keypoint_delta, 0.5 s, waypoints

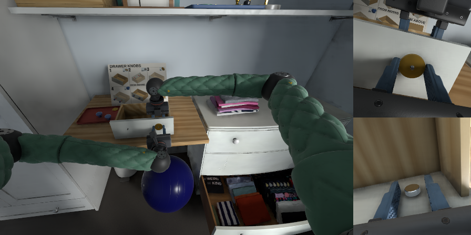R -97 466 601, 0 100 0, 99 0 12, 40. L -93 468 560, -12 0 99, 99 0 12, 41. Base. Camera 534, 0 58 81, 100 0 0

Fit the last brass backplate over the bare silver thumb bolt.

R499491503501500499501500499 L501499490514501502487501498 B500500500
